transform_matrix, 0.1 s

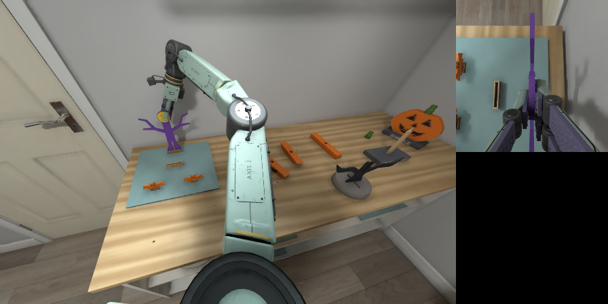R 749 402 218, -19 38 -91, 90 44 0, 5. Base. Head 12 43. Camera 237 18 551, 71 16 -68, 21 -98 0
matrix: -0.400 0.897 -0.189 0.749 0.813 0.442 0.379 0.402 0.423 -0.002 -0.906 0.218; gripper: 0.005
base: 0.000 0.000 0.000
head: 0.214 0.751

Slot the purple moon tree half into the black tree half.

matrix: -0.400 0.897 -0.189 0.749 0.813 0.443 0.379 0.402 0.423 -0.002 -0.906 0.223; gripper: 0.000
head: 0.217 0.751
